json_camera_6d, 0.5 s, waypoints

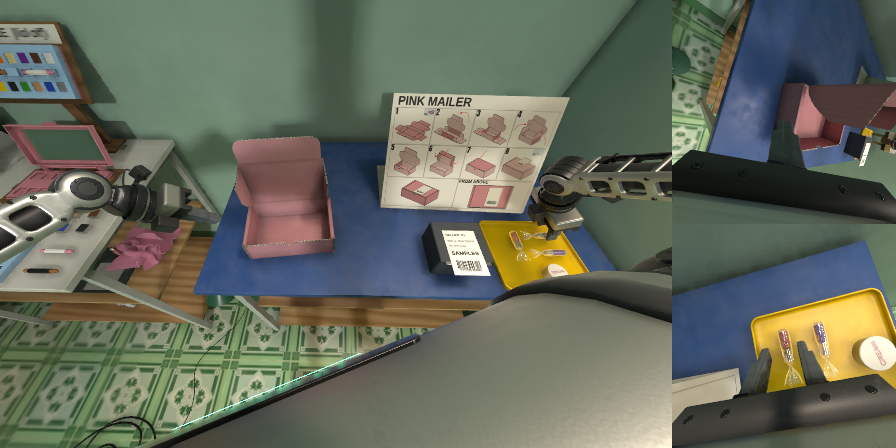R 557 13 591, 49 52 70, -4 82 -57, 36. L -289 -14 525, 52 17 83, 82 -39 -43, 0. Base. Head -19 55. Camera 1312, 0 -57 -82
{"right": {"position": [0.557, 0.013, 0.591], "rotation": [0.873, -0.252, -0.418, -0.039, 0.817, -0.575], "gripper": 0.036}, "left": {"position": [-0.289, -0.014, 0.525], "rotation": [-0.248, -0.906, 0.343, 0.815, -0.386, -0.431], "gripper": 0.000}, "base": [0.000, 0.000, 0.000], "head": [-0.333, 0.960]}

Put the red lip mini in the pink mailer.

{"right": {"position": [0.556, 0.024, 0.605], "rotation": [0.873, -0.253, -0.417, -0.037, 0.818, -0.574], "gripper": 0.036}, "left": {"position": [-0.289, -0.014, 0.525], "rotation": [-0.248, -0.906, 0.343, 0.815, -0.386, -0.431], "gripper": 0.000}, "base": [0.000, 0.000, 0.000], "head": [-0.332, 0.959]}
